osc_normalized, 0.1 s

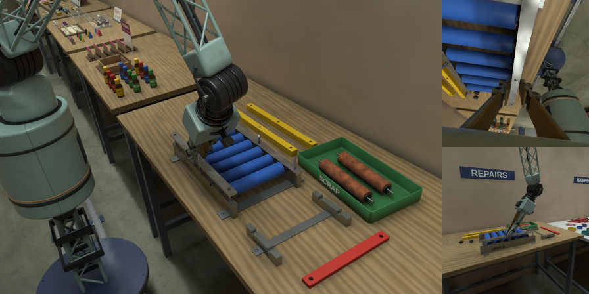R 422 -432 111, 0 58 -81, -100 0 0, 23. Base. Camera 71 -1301 715, 37 76 -54, 86 -49 -10

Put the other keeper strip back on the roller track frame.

[0.000, 0.000, -0.058, 0.000, 0.000, 0.000, 0.99, 0.000, 0.000, 0.000]
